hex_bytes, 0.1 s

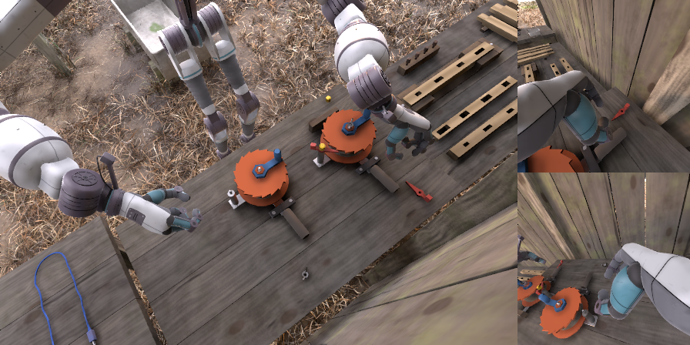R -246 701 279, 60 67 44, 60 -1 -80, 16, tips 24 32 133, 26 84 135, 9 54 93. L 335 794 437, 5 89 -46, -97 -7 -25, 14, tips 24 -33 133, 26 -81 135, 8 -54 93. Base. Camera 910, -10 88 46, 99 11 0

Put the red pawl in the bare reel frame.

7D98067B57E7817812DC280080080080080080080080080087A7938DF8917B173FE298017F37FE800800800800800800800800800
